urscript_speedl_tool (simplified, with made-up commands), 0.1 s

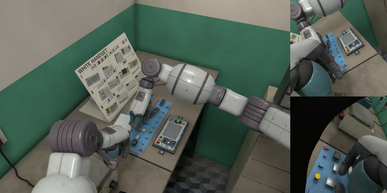R -18 757 677, -3 100 -5, -53 -6 -85, 8, tips 24 38 133, 26 79 136, 9 54 93. L -84 632 424, 0 100 0, -45 0 -89, 30, tips 21 -33 153, 30 -83 155, 6 -83 154. Base. Camera 786, 0 66 75, 100 0 0

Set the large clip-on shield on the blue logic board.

right: speedl(in_tool([0.020, 0.004, 0.025, 0.00, 0.00, 0.00]), a=5)
right: rq_move(238)
right: set_thumb([0.000, 0.000, 0.000])
right: set_index([0.000, 0.000, 0.000])
right: set_middle([0.000, 0.000, 0.000])
left: speedl(in_tool([0.000, 0.000, 0.000, 0.00, 0.00, 0.00]), a=5)
left: rq_move(190)
left: set_thumb([0.000, 0.000, 0.000])
left: set_index([0.000, 0.000, 0.000])
left: set_middle([0.000, 0.000, 0.000])
set_base([0.000, 0.000, 0.00])
